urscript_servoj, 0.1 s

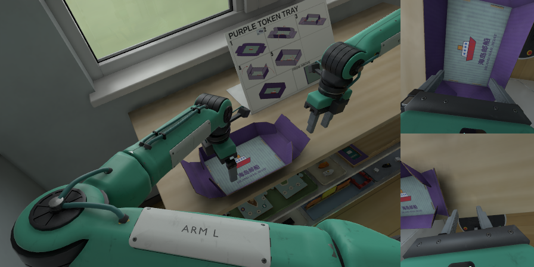R joints 91 26 -99 116 -93 74 -88, 462 -8 68, 0 14 -99, -2 -99 -14, 44. L joints 104 58 -117 116 90 -73 -35, 510 291 52, 0 -1 -100, -100 3 0, 110. Torso joints 501. Base. Camera 110 440 633, 67 -17 -72, -42 -89 -18
servoj([1.5963, 0.4474, -1.7229, 2.0209, -1.6184, 1.2876, -1.5422]) # right
rq_move(153) # right
servoj([1.8170, 1.0054, -2.0385, 2.0281, 1.5768, -1.2705, -0.6095]) # left
rq_move(1) # left
set_torso([0.501])
set_base([0.000, 0.000, 0.0000])

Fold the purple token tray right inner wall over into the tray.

servoj([1.5981, 0.4457, -1.7224, 2.0192, -1.6157, 1.2911, -1.5422]) # right
servoj([1.8820, 1.0826, -2.0215, 2.0199, 1.6305, -1.3401, -0.7013]) # left
set_base([0.000, 0.000, -0.0002])
